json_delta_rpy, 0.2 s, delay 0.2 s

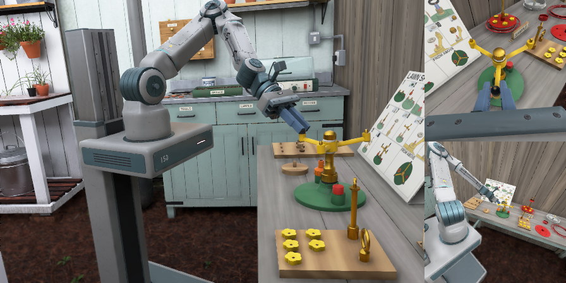R 543 47 163, 75 -27 -60, -34 -94 1, 16. Base. Camera 811 -814 365, -52 82 -25, 85 52 -7

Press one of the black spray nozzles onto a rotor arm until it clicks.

{"arm": {"grip": 0.00}}
